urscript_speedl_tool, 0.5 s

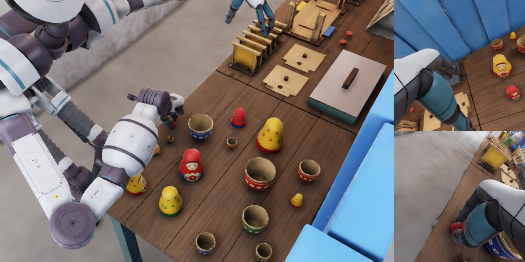R -90 1104 975, -1 100 1, 54 0 84, 4, tips 21 41 153, 24 76 155, 9 54 85. L 177 794 1145, 0 100 0, -88 0 48, 119, tips 21 13 152, 30 -130 154, 6 -130 154. Camera 1135, 0 77 64, 100 0 0

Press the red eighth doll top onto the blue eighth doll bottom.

speedl(in_tool([-0.025, -0.047, -0.082, -0.01, 0.00, 0.00]), a=5) # right
rq_move(255) # right
set_thumb([0.000, 0.000, 0.000]) # right
set_index([0.000, 0.000, 0.000]) # right
set_middle([0.000, 0.002, -0.002]) # right
speedl(in_tool([0.000, 0.000, 0.000, 0.00, 0.00, 0.00]), a=5) # left
rq_move(0) # left
set_thumb([0.000, 0.000, 0.000]) # left
set_index([0.000, 0.000, 0.000]) # left
set_middle([0.000, 0.000, 0.000]) # left
